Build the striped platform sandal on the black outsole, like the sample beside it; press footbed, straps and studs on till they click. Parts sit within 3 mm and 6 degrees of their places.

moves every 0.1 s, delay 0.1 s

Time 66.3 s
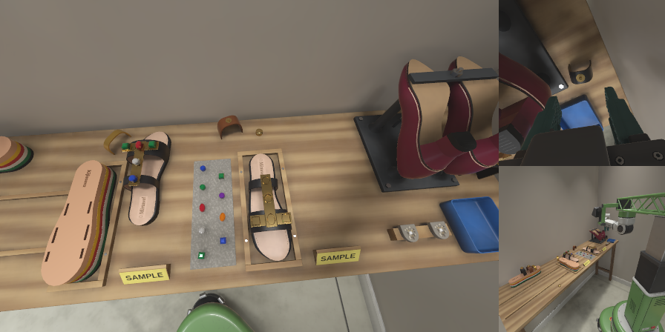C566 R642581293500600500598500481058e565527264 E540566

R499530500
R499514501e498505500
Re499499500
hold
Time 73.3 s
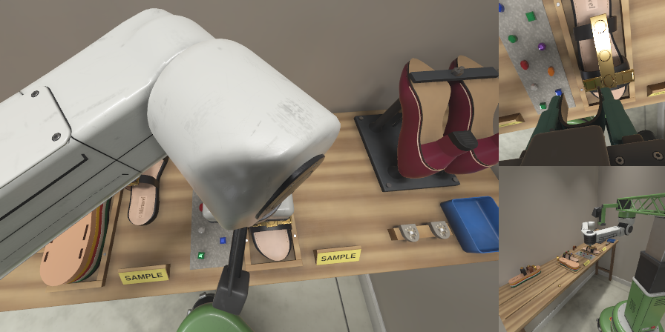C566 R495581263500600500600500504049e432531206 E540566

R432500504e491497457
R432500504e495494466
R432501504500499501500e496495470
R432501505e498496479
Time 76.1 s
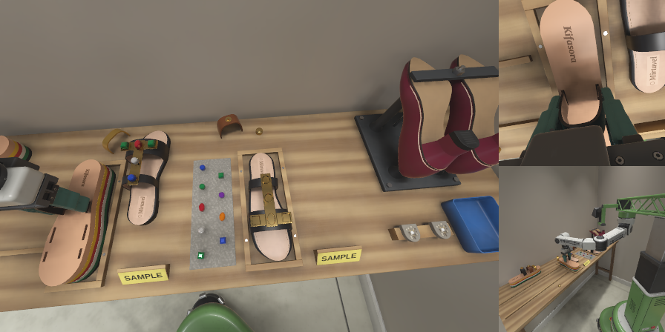C566 R413593268500600499600500509049e429534188 E540566

R501509499
R501511499
R500512500
R500514500
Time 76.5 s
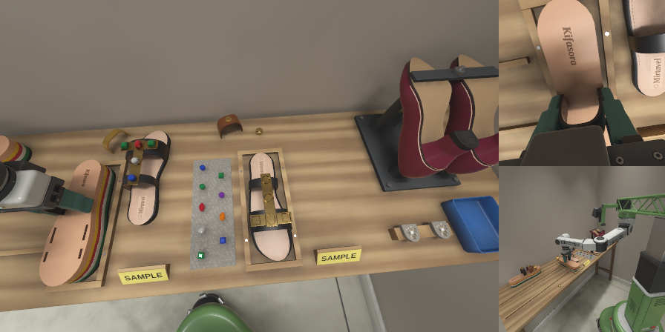C566 R413595268500600499600500509049e429535188 E540566

R501511500
R501506500
R501501500
R501497499
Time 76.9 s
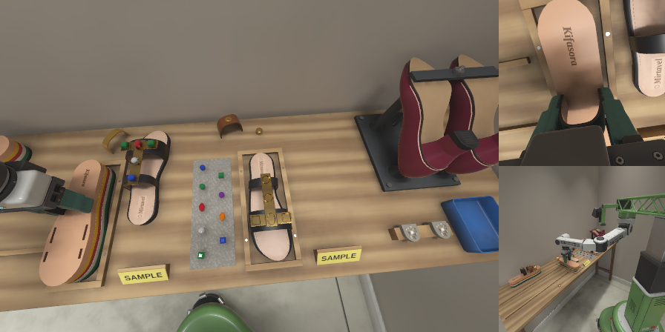C566 R413595268500600499600500509049e430535188 E540566

R501496500
hold
R500497500
hold
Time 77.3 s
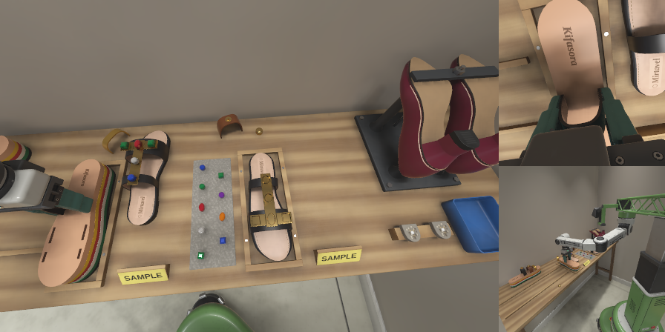C566 R413594268500600499600500509049e430535188 E540566

hold
R500500500
R500502500500500500510
hold
hold
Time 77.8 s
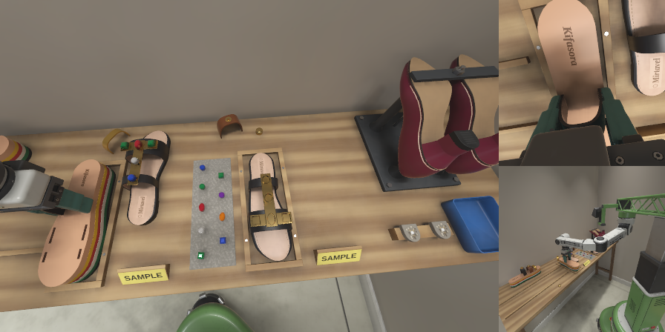C566 R413595268500600499600500509049e430535187 E540566

hold
hold
hold
hold
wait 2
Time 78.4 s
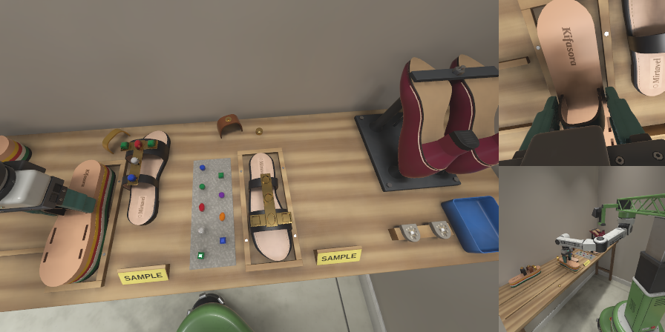C566 R413595268500600499600500509059e430535188 E540566

hold
R499501500
hold
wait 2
R501490499
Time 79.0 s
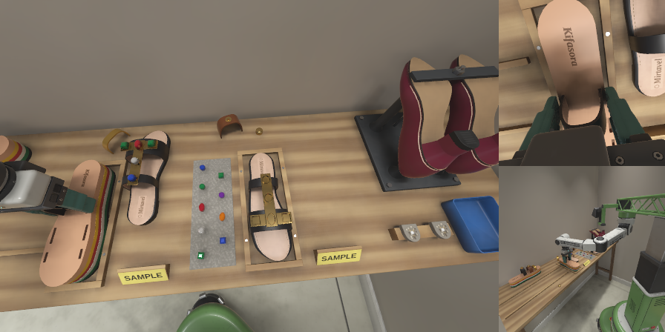C566 R413595268500600499600500509059e430535188 E540566

R501479499e498485501
R500464500
R501456502
R510461508501499500500
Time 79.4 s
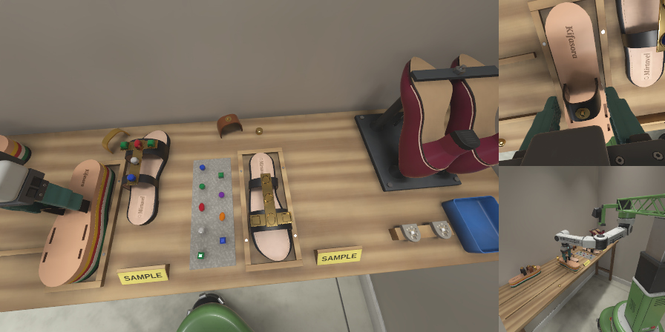C566 R413581268500600499600500509059e429528188 E540566

R522475516502497500521
R537491527503496500500e501495518
R548503535503495501500
R553510539504494501500
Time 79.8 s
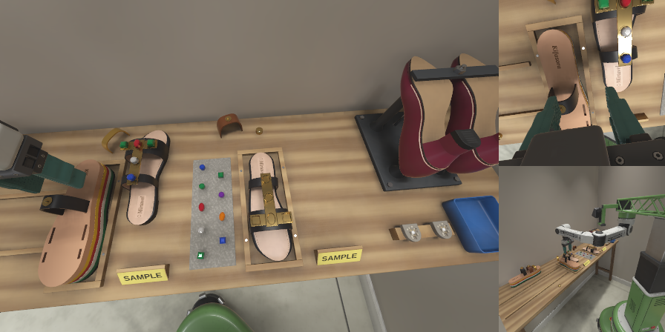C566 R427575278499600503599500514068e430524195 E540566

R553511539505494501500e506508531
R553512539505494500500e508507533
R554512539504494500500
R554512539504494501500
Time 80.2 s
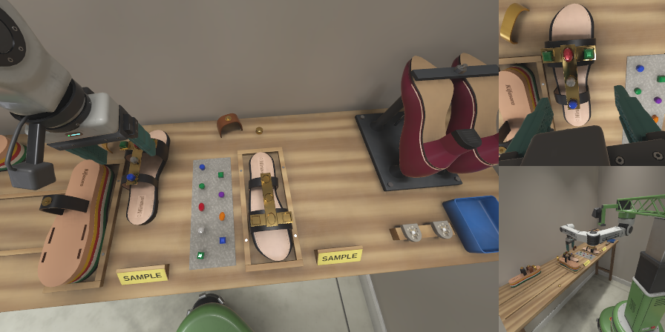C566 R450581295498600509597500523080e433529210 E540566

R553513539505494501500e516509540
R553512539505494501500e519506541
R552511539505494501500e522504542
R552511538504494502500e525504542
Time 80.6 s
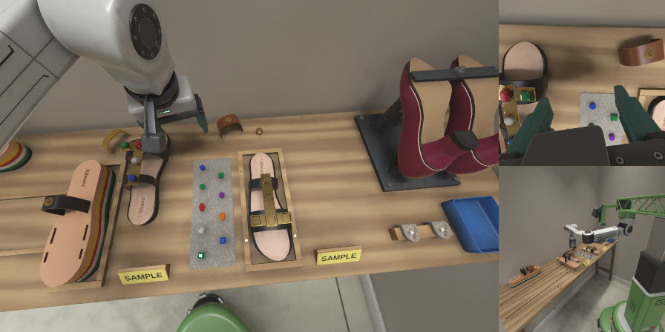C566 R472587312495599515595500532080e441532228 E540566

R548511535504494502500e527504540
R537508527503496501500
R523505517503498500500
R510502508502499500500
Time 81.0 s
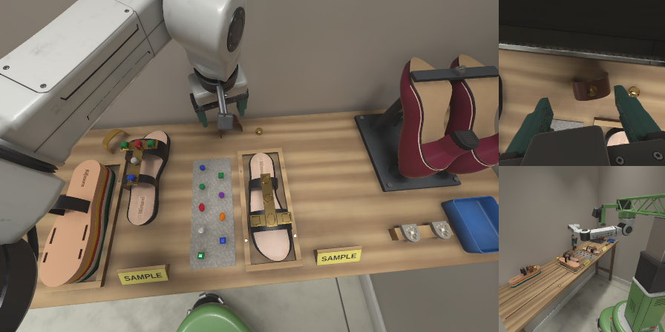C566 R488590323492598519593500538080e451533241 E540566

R504500503
hold
hold
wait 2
R499506500
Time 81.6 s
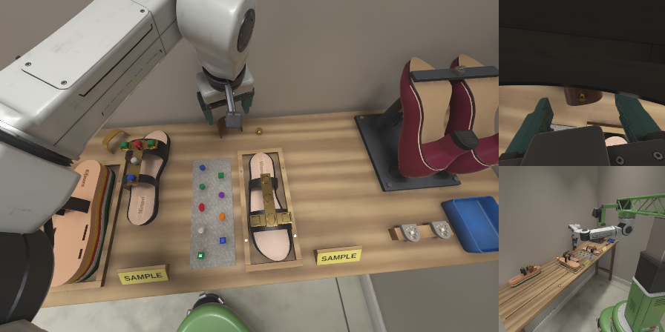C566 R489590324492598519593500538080e451533242 E540566

R500513500
R500523500
R500528499
R500526499e502511500
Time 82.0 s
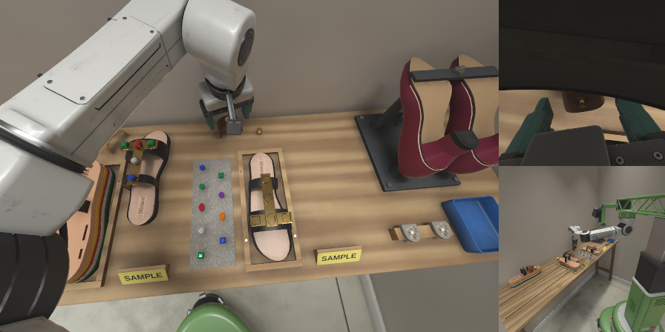C566 R489599324492598519593500538080e452539241 E540566

R500518500
R500511500
R500507500
R500503500
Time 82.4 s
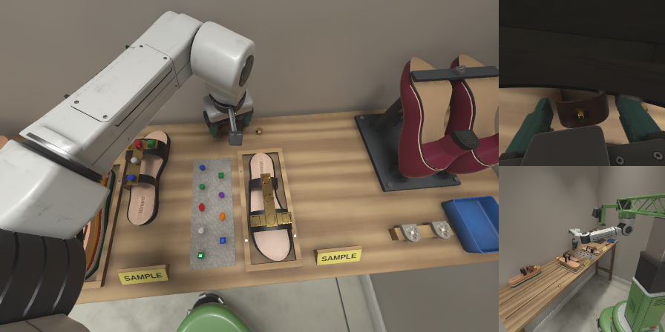C566 R489605324492598519593500538080e452541241 E540566

hold
hold
R500500500500500500473
hold
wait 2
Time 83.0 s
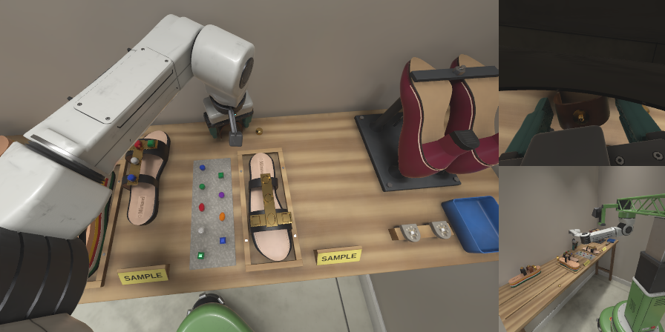C566 R489605324492598519593500538075e452541241 E540566

hold
hold
hold
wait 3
R500489498
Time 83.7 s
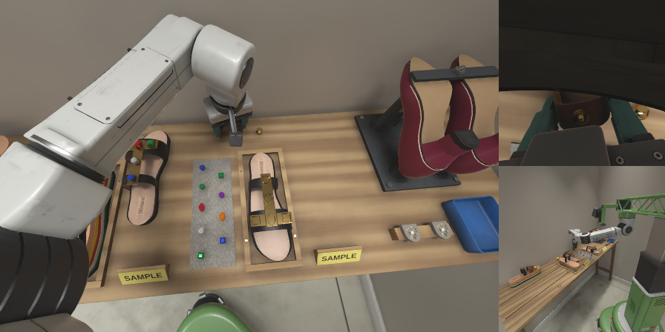C566 R489605324492598519593500538063e452541241 E540566

R498479495
R493472482500501500500
R487472467500503500500e476485472
R479478452500504500500e468488456
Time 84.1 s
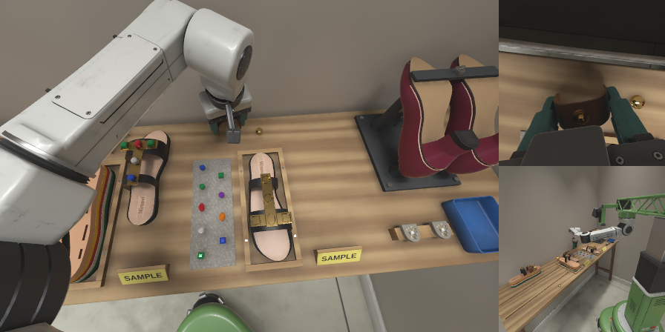C566 R487597319492598520593500537063e447536235 E540566

R473487443499505500500e467494446
R468493439499506500500e469499438
R464493441499506500500e473496435
R459493445499505500500e478495433
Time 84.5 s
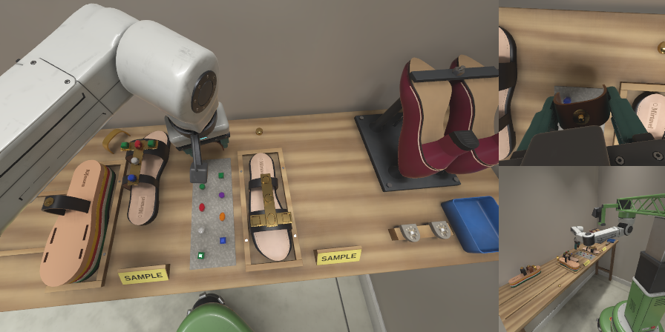C566 R475591296493598521595500530063e434535210 E540566

R454492448499505500500e484497432
R450492452500506500500e490499432
R447492456500506500500e495498435
R444492461500506500500e500496444
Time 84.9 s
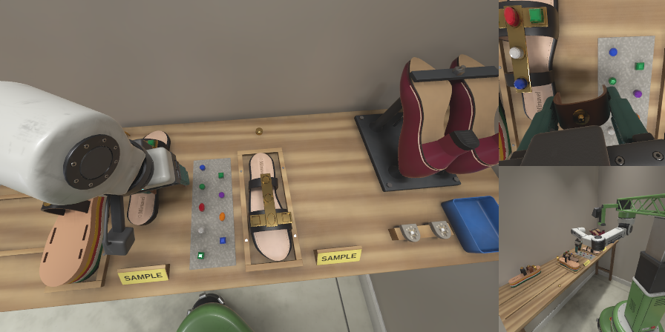C566 R455588275495598521598500522063e429534182 E540566

R440492466500505500500e502495451
R438493470500505500500
R438494474500505500500
R445499480500505500500
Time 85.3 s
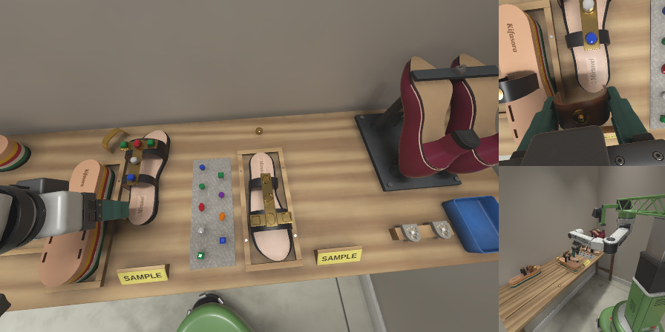C566 R430584261497598522599500514063e431532165 E540566

R455507486500504500500e502502491
R473515492e502506495
R488518496e502510498
R498514499e501507500
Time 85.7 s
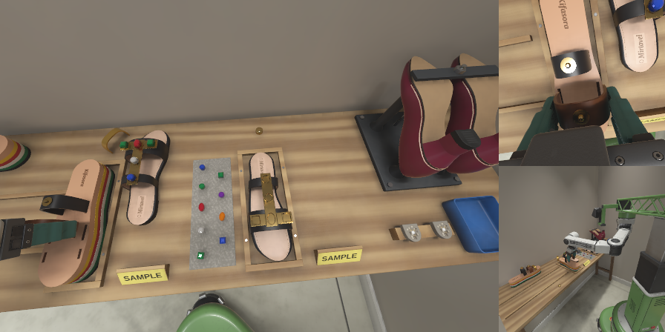C566 R414588255499598522600499510063e432536162 E540566

Re500502501
hold
hold
R501503501
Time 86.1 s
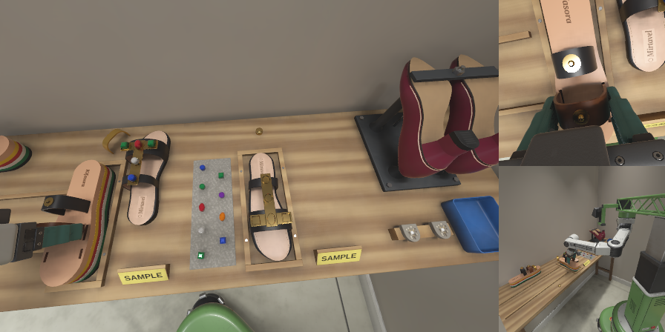C566 R414591255498598522600500510063e432536162 E540566

R501505501
R500507500
R500507500
R500509500
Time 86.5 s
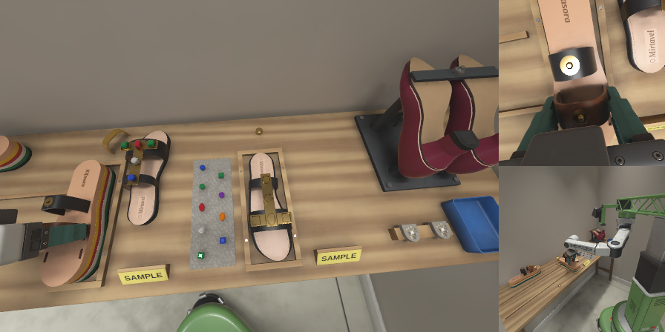C566 R414594256498598522600500510063e432538162 E540566

R501510500
R500513500
R500515500
R500511500
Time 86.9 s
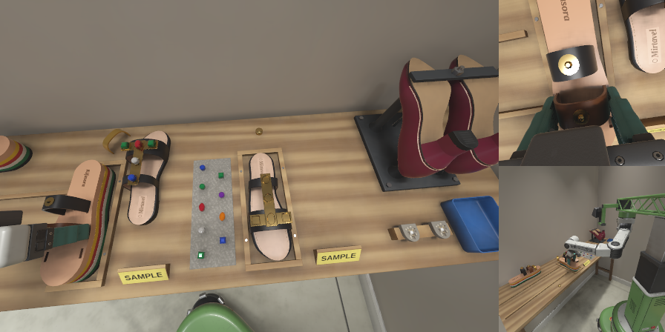C566 R414595256498598522600500510063e432539162 E540566

R500506500
R500501500
R500497500
R500496500
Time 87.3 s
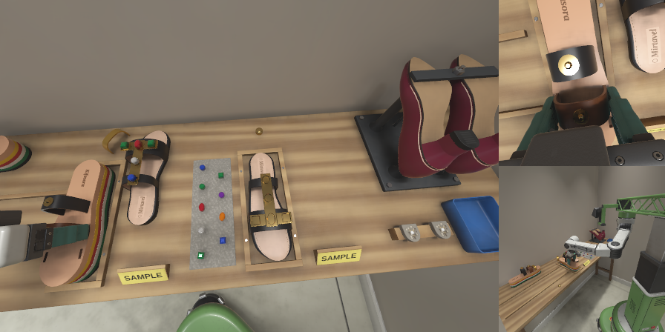C566 R414594255498598522600500510063e432539162 E540566

hold
hold
hold
R501500500
R500502500500500501510
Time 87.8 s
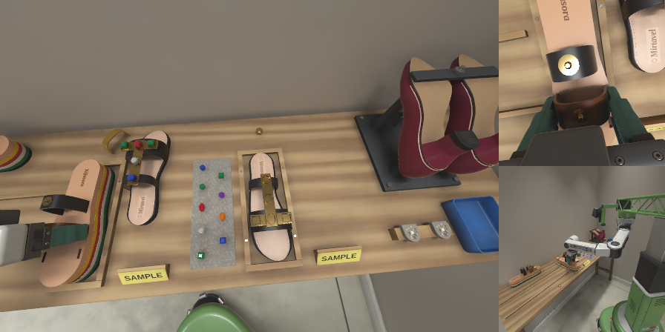C566 R414594255498598521600500510063e432538162 E540566

R500502500
hold
hold
hold
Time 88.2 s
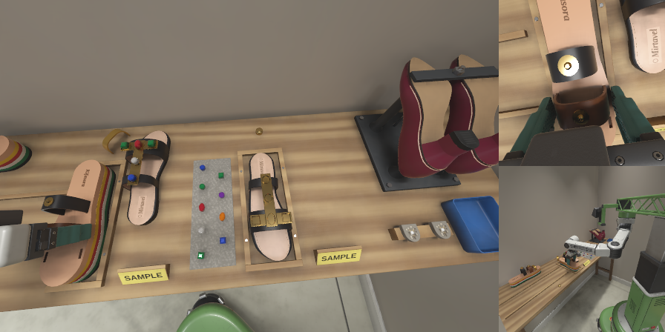C566 R414594256498598521600500510073e432539162 E540566

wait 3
R500491500
R500480500e498487500
R500466501e497478501
R500458504500498499500e497476503
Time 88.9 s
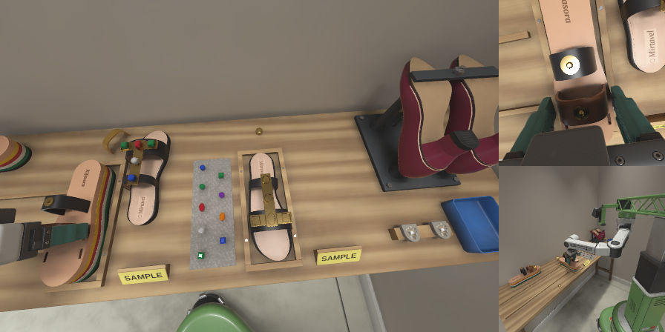C566 R414589256498598521600500510073e431534162 E540566

R500463517500492499500e495478518
R499476533500484500509e494482531
R499491549500477500500e494486549
R498501558500472500500
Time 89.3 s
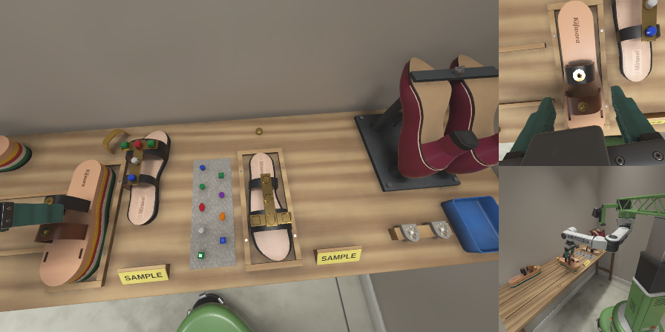C566 R414576265495598521597500525073e429526175 E540566

R499510562500470500500
R499513563500470501500
R498514562500470501500
R498517561500471500500
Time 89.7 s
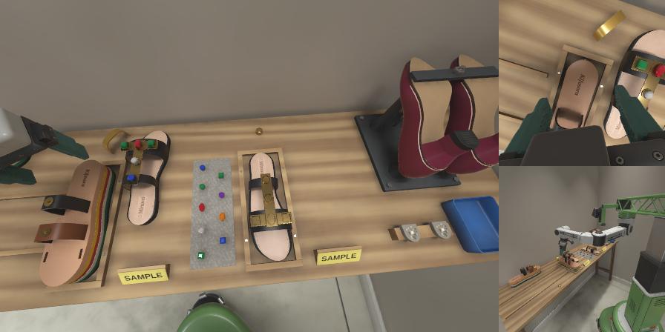C566 R413579291487598516577500563082e431526203 E540566

R499523555500473500500e523506565
R499529546500477500500e525508556
R499528529500485501500
R499523513500493501500
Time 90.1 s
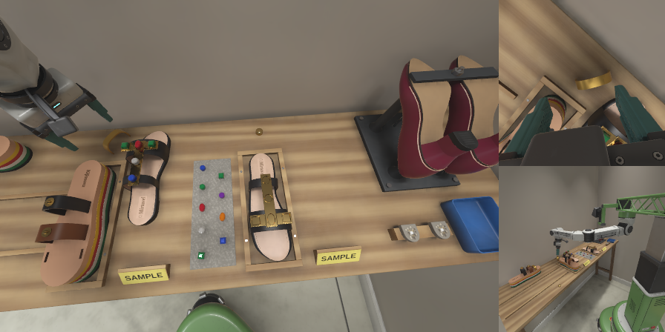C566 R413589312483598510550500587082e441529227 E540566

R499513503
hold
hold
hold
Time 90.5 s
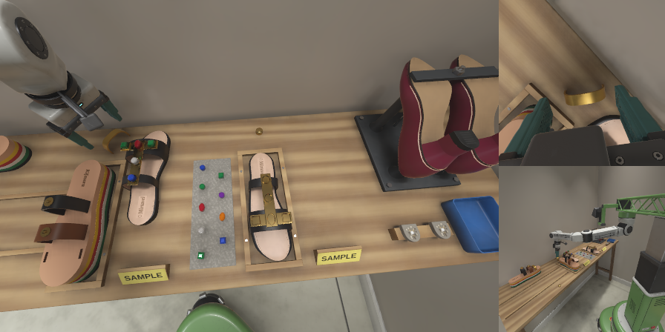C566 R413594314482598509547500588082e441531228 E540566

R500500501502500504500
R501502501504500507500
R501511501505500507500
R500521500504500506500
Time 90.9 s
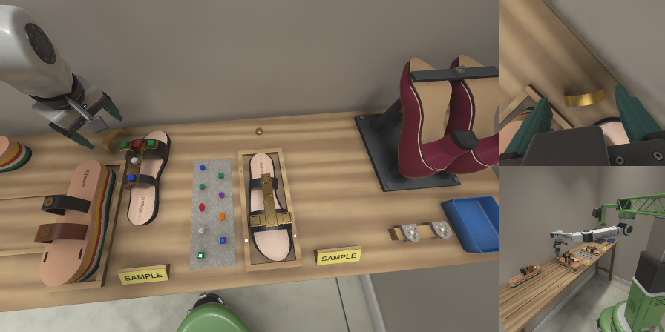C566 R413595314475596513547500588082e440532225 E540566

R500522500
R500518500
R500512500
R501508500
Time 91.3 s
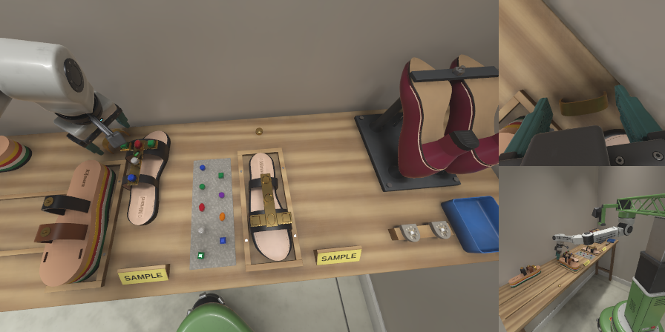C566 R413603315472595515547500588082e440536225 E540566

hold
hold
R500499499500500501473
hold
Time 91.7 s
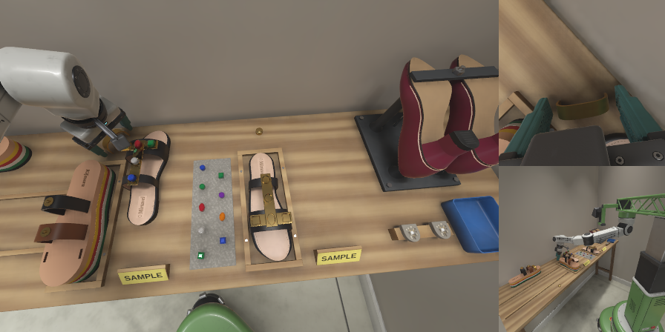C566 R413605315472595515547500588082e440537225 E540566

R500500500500500500500
hold
hold
hold
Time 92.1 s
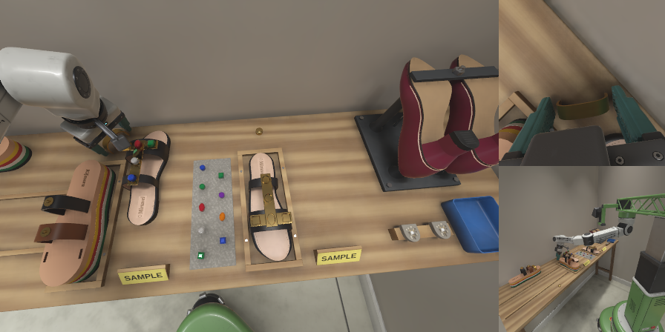C566 R413605315471595515547500588066e440537225 E540566

hold
hold
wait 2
R500491500
R500480499e497485498
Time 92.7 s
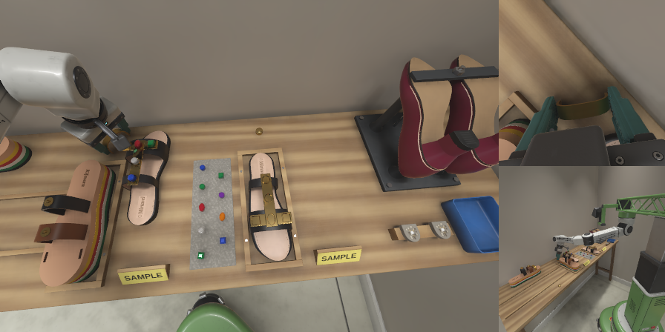C566 R413605315471595515547500588065e440536224 E540566

R500462498
R499450495500502500500
R500446484500507500500
R500452468500513500500e482476460
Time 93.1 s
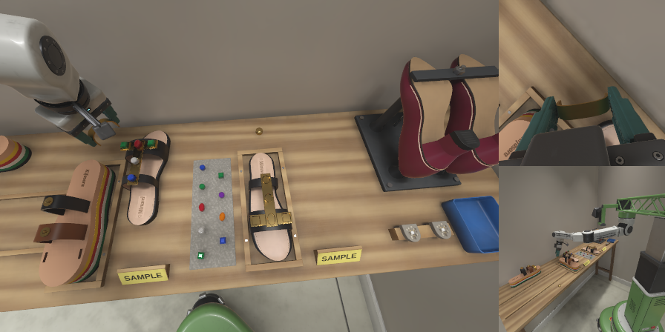C566 R413588313471594516549500587065e437526220 E540566

R501463454500519499500e480483442
R502476444499524499500e482489432
R502488439499526500500
R502494437500527500500
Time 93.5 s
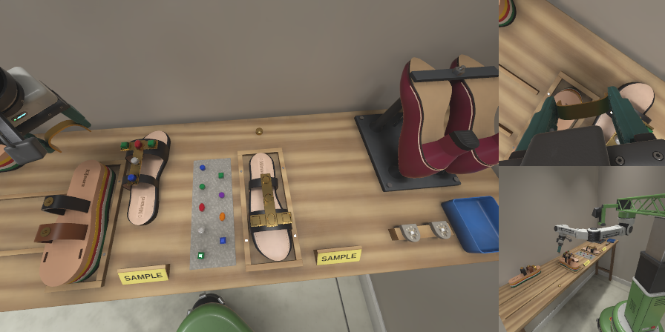C566 R414573293477594524572500570065e429520193 E540566

R502498437500527499500
R502503437500527499500e503512430
R502509438499526499500
R502516440499525500500
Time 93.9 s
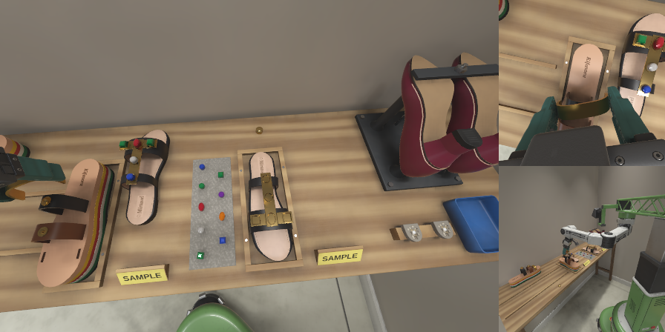C566 R414573267487594531593500537065e430525164 E540566

R502528449500521500500
R502536461500516499500e514526463
R501533478500510499500
R501524492
